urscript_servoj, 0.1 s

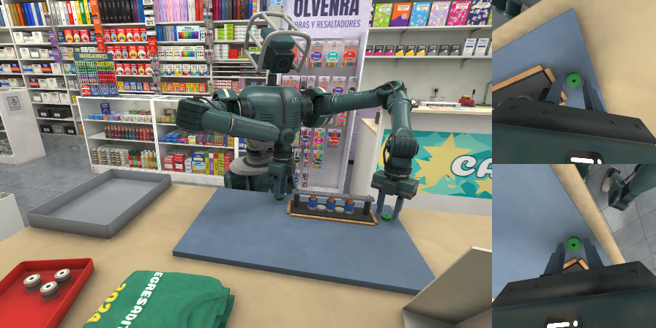R joints 100 32 -108 128 -91 75 -121, 320 -89 44, 1 0 -100, -58 81 0, 36. L joints 108 23 -128 76 -64 66 154, 548 164 43, 0 0 -100, 93 37 0, 36. Torso joints 365. Base. Camera 1043 -482 454, -88 32 -35, 34 94 1
servoj([1.7426, 0.5637, -1.8854, 2.2267, -1.5951, 1.3096, -2.1190]) # right
rq_move(172) # right
servoj([1.8841, 0.3997, -2.2402, 1.3321, -1.1230, 1.1483, 2.6859]) # left
rq_move(172) # left
set_torso([0.365])
set_base([0.000, 0.000, 0.0000])

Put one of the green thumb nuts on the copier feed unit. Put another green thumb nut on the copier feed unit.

servoj([1.7206, 0.5600, -1.9026, 2.2218, -1.6300, 1.2964, -2.1126]) # right
servoj([1.8665, 0.3970, -2.2457, 1.3298, -1.1329, 1.1286, 2.6898]) # left
